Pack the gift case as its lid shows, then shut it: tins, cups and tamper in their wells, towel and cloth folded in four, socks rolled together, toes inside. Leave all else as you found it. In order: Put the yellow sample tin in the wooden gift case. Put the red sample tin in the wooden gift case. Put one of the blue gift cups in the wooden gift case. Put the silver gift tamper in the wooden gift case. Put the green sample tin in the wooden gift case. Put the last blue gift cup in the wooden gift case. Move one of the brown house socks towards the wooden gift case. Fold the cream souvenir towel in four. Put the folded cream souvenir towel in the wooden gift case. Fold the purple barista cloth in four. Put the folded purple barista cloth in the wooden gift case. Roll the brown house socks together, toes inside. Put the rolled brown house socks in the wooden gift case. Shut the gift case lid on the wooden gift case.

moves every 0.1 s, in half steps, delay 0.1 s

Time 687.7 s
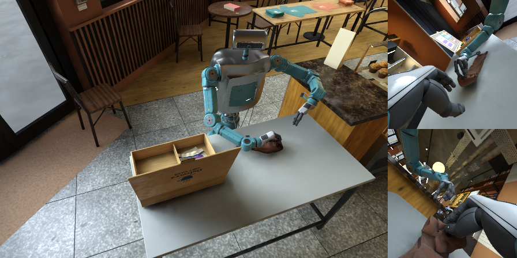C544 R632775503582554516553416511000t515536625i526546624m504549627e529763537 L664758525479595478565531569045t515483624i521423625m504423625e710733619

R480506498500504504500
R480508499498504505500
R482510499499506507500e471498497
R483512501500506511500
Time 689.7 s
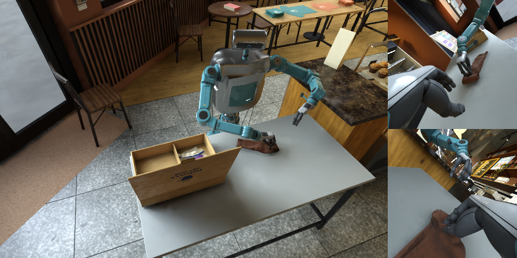C544 R622783502542591503591458507000t514536625i524547624m504549627e514744522 L664758525479595478565531569045t515483624i521423625m504423625e710733619

R497504499496500538500t502485500i500520501m500521499
R500500500497500536500t502483500i499524498m500519499
R500498500497500534500t501491500i499520497m500514499
R500496500497500534500t500497500i498514497m500509499
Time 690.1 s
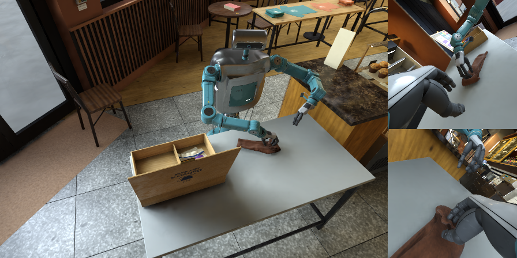C544 R620784502512599501599487508034t515522624i521570625m504572625e521734517 L664758525479595478565531569045t515483624i521423625m504423625e710733619

R500492500498500531500i499509499m500505500
R500486500499500529500t500501500i499504500
R500478500497500525500i500500501m500500501
R504470500498500520500i500498502m500498501e533460495
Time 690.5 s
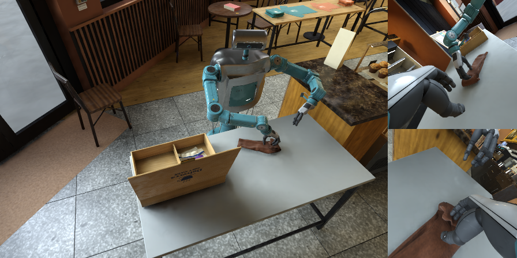C544 R619782502490599499599510508043t515521624i520580623m504578624e529727514 L664758525479595478565531569045t515483624i521423625m504423625e710733619

R509468501498500516500i501495502m500496501
R522470502498500512500i501494501m500495500
R535478501499500509500i501494500m500496500
R544488501499500509500i500496500
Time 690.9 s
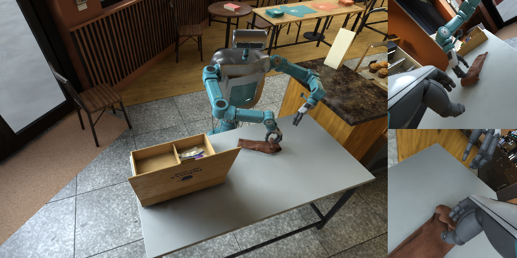C544 R621775502479598498597521508038t515521624i521575625m504574625e537720514 L664758525479595478565531569045t515483624i521423625m504423625e710733619

R546498503499500509500
R544506501499500507500
R538510502500500504500
R522508502
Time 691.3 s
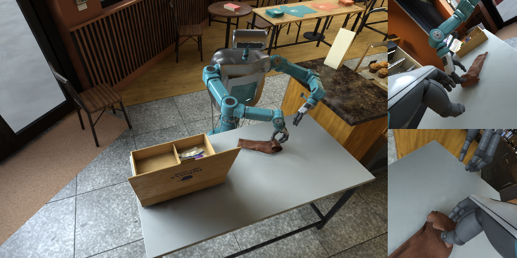C544 R630775502474596498596526508036t515521624i521572625m504573625e551718517 L664758525479595478565531569045t515483624i521423625m504423625e710733619

hold
hold
hold
hold
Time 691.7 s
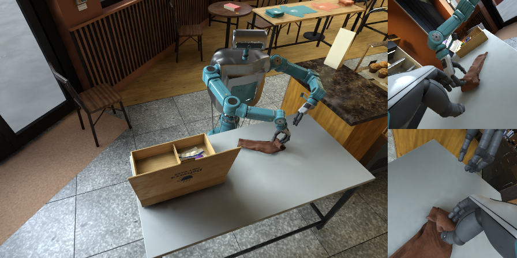C544 R632776502473596498596527508036t515521624i521572625m504573625e554718519 L664758525479595478565531569045t515483624i521423625m504423625e710733619

hold
hold
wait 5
R510494504500492500500
R523488508500486500500
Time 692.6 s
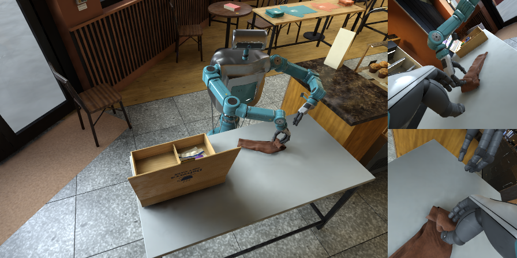C544 R632776502473596498596527508036t515521624i521572625m504573625e554718519 L664758525479595478565531569045t515483624i521423625m504423625e710733619

R536488509500490500500
R540496507
R537506506
R530514505499500498500
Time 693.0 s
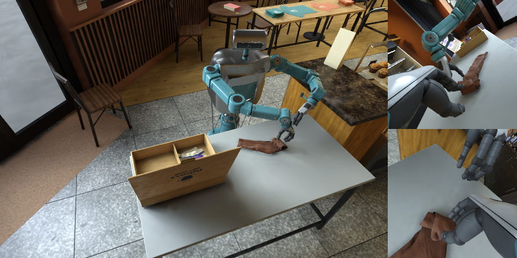C544 R640774504473596496595527514036t515521624i521572625m504573625e562717522 L664758525479595478565531569045t515483624i521423625m504423625e710733619

R519524503500498496500
R506532500500500494500
R500534500500500494500
R500532500500500496500
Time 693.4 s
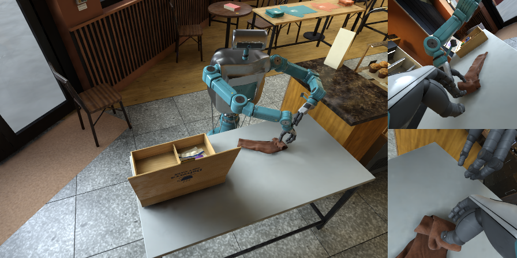C544 R643780504476597496596524514036t515521624i521572625m504573625e566720526 L664758525479595478565531569045t515483624i521423625m504423625e710733619

R500526500501500493500
R500520500501500491500e484510492
R497514499501500491500
R497510499501500493500t500506499i500497499m500498499
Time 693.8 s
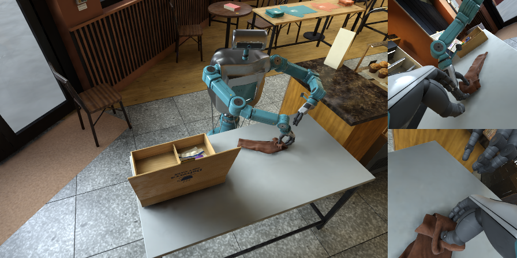C544 R643785505481598497597519515036t515521624i521572625m504573625e564724525 L664758525479595478565531569045t515483624i521423625m504423625e710733619

R498506501502500495500t501512498i500493499m500496499
R500502500t501513498i500492499m500495499
Rt501508499
Rt500502500i500498500
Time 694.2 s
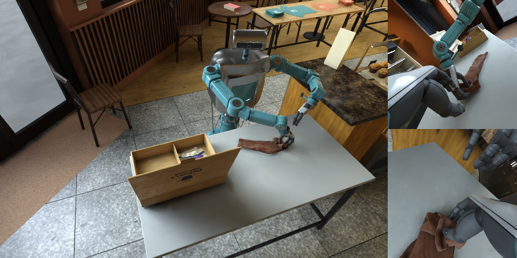C544 R643786504484599498598516515020t516532623i521565624m504568624e562725524 L664758525479595478565531569045t515483624i521423625m504423625e710733619

Rt499499501m500498501
Rt499498501i500501501
R497502499t500504499i500497500m500497500
Rt501511496i500492498m500494498
R495504498499500503500t501514496i500490497m500494498
R493502499500500504500m500495499
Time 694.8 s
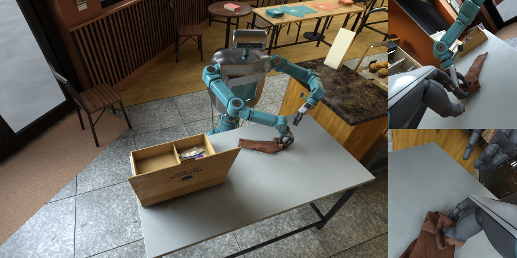C544 R643786504484599498598516515013t516535622i521562624m504564624e561725524 L664758525479595478565531569045t515483624i521423625m504423625e710733619

R494500500499500507500i500495499
R496502500499500507500t500508498i500494499m500497500
R496502500499500507500m500496499
R493502499500500506500t500509497i499493498m500496499
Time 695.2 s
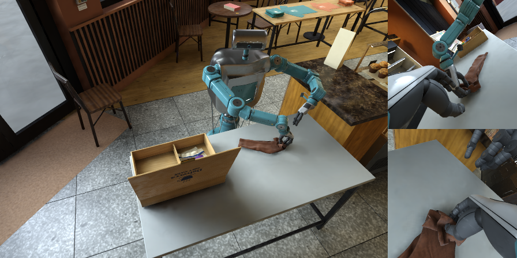C544 R642786504480598497597520515005t516539622i521559624m504561624e562724524 L664758525479595478565531569045t515483624i521423625m504423625e710733619

R493500499t500510497i499492498m500495499
R493500499500500500500
R493500499500500494500
R490500497501500487500t501512496i500491497m501495499
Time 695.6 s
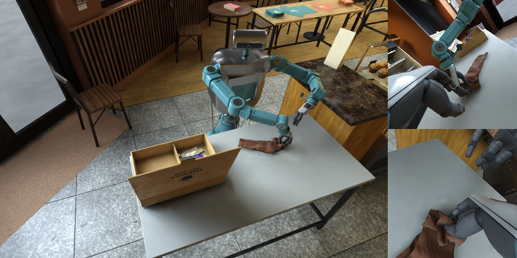C544 R641786504477597497596523515004t516539622i520558624m504559624e562724524 L664758525479595478565531569045t515483624i521423625m504423625e710733619

R490498497503500481500
R490496497504500479500
R491498499504500479500i500490497m500495498
R494500500504500479500
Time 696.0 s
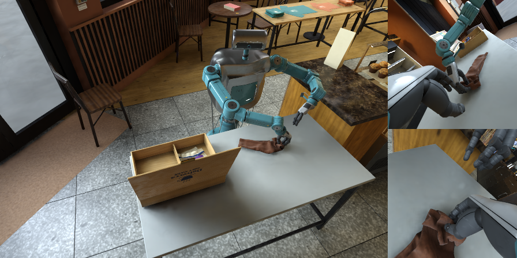C544 R639785504490599498598511515003t517539623i521558624m505558625e553727520 L664758525479595478565531569045t515483624i521423625m504423625e710733619

R497500499503500486500t500513496
R500500500t500513495m500495498
Ri499490496m500494498
Rt500514495i499489496
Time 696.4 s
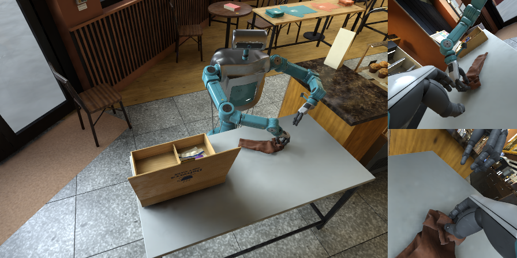C544 R639785504500600500599500515003t517540623i522557625m504558625e548730519 L664758525479595478565531569045t515483624i521423625m504423625e710733619

hold
R497496499501500491500
R494488500502500480500
R491482499504500472500
R493482499505500470500
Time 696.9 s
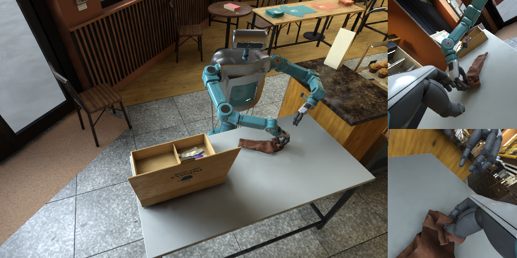C544 R638784504507600501599493515003t517540623i522557625m504557625e544731518 L664758525479595478565531569045t515483624i521423625m504423625e710733619

R496484500507500469500e458526502
R496484500506500467500
R495484498505500465500i499488496
R493486499505500465500
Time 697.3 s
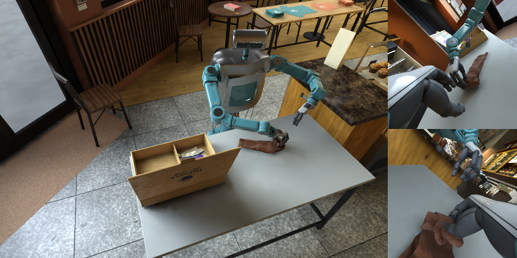C544 R638780504529596504594470514002t517540623i522558625m504557625e534737519 L664758525479595478565531569045t515483624i521423625m504423625e710733619

R494486500506502463500m501494497
R494488500506504461500t500514494
R494490500506504461500
R492492501504504464500
